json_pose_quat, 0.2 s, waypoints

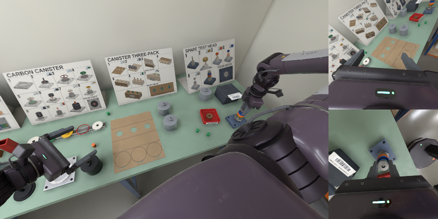R 211 -675 107, 0 0 -100, -67 74 0, 30. L 456 48 238, 37 -81 -45, -91 -22 -34, 110. Base. Camera 115 -50 652, 51 -40 -76, -61 -79 0
{"right": {"position": [0.211, -0.675, 0.107], "rotation": [0.001, 0.359, -0.933, 0.001], "gripper": 0.030}, "left": {"position": [0.456, 0.048, 0.238], "rotation": [0.193, 0.613, -0.592, 0.486], "gripper": 0.110}, "base": [0.000, 0.000, 0.000]}

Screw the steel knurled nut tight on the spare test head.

{"right": {"position": [0.212, -0.675, 0.107], "rotation": [0.001, 0.132, -0.991, 0.000], "gripper": 0.021}, "left": {"rotation": [0.193, 0.613, -0.592, 0.487]}}
